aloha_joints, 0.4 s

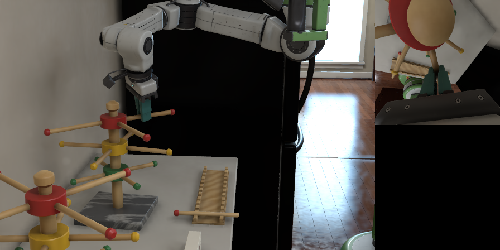R joints 39 103 -100 91 -84 98 31, 799 -8 279, -11 -31 -94, 33 -91 26, 11. Torso joints 452. Base. Camera 1015 1442 671, -22 -94 -28, -97 23 -1
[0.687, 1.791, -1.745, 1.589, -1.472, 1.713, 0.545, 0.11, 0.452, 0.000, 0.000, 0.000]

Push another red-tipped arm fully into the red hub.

[0.823, 1.637, -1.629, 1.466, -1.274, 1.659, 0.283, 0.00, 0.452, 0.000, 0.000, 0.001]
